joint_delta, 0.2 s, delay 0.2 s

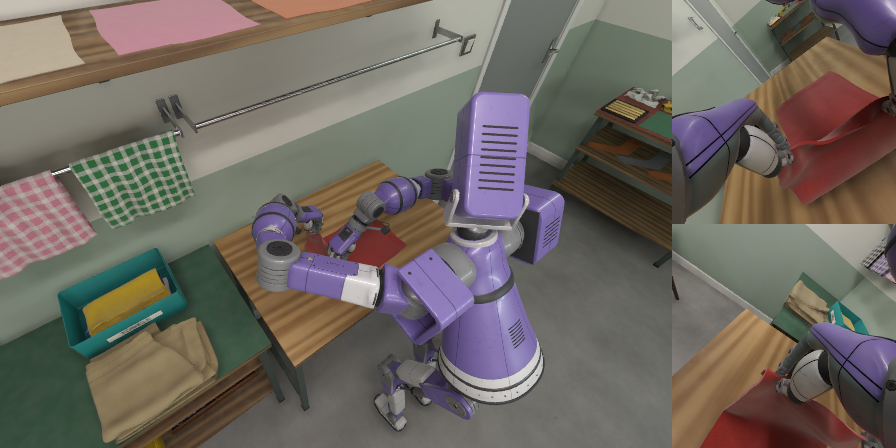R joints 93 14 -81 108 71 -58 0, 362 165 145, 0 7 -100, 0 100 7, 0, tips 14 43 122, 22 56 126, 5 56 126, -12 49 121. L joints 125 49 -119 86 -39 49 106, 525 165 145, 1 -7 -100, -9 99 -7, 0, tips 19 -48 121, 20 -58 126, 4 -48 121, -13 -51 121. Torso joints 438. Base. Camera -122 562 1052, 52 -40 -75, -59 -81 2

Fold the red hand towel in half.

R512565528556541495486500t506532482i497476488m500488494r500500501 L538448493508493504552500t502474484i500524489m500501500r500499500 B500500500
